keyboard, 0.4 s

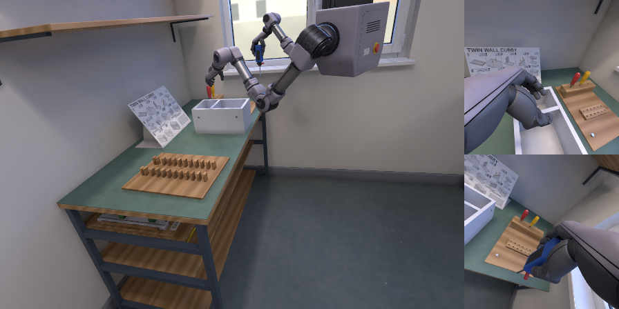R 154 229 1821, 0 100 1, -90 -1 43, 36, tips 15 22 124, 23 72 125, 5 73 124, -13 73 122, -33 69 109. L -119 301 1510, 23 74 63, 95 -5 -30, 39, tips 15 -20 125, 23 -74 126, 5 -74 125, -13 -75 122, -34 -75 109. Base. Camera 1417, -5 47 88, 99 11 0

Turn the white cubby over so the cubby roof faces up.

R> x15 L> x1 B 2 -1 -0.2
